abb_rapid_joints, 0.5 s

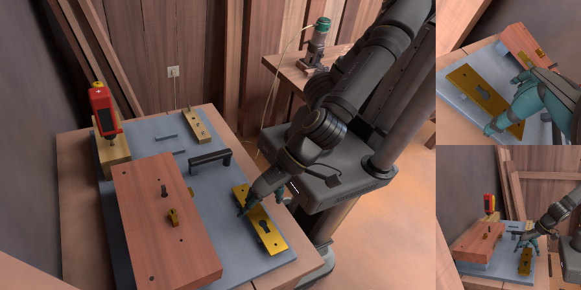R joints 22 -21 61 145 -20 18 59, 336 173 912, 0 -1 -100, 100 1 0, 61, tips 13 -10 103, 13 89 104, 5 37 62. Torso joints 512. Base. Camera 590 432 1420, -33 -64 -69, -92 40 7
MoveAbsJ [21.8,-20.7,61.2,144.8,-19.7,17.7,59.0], vmax, fine, tool0;
g_MoveTo 61.0;
Set_thumb [12.6,-10.4,103.2];
Set_index [12.6,89.2,103.7];
Set_middle [5.4,37.1,61.9];
Set_torso [511.6];
Set_base [0.0,0.0,0.0];

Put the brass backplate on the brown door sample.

MoveAbsJ [23.3,-20.2,62.6,144.7,-20.2,17.3,59.6], vmax, fine, tool0;
g_MoveTo 60.4;
Set_thumb [12.5,-10.1,103.0];
Set_index [12.8,88.7,103.6];
Set_middle [5.4,37.2,62.0];
Set_base [0.1,0.0,0.0];
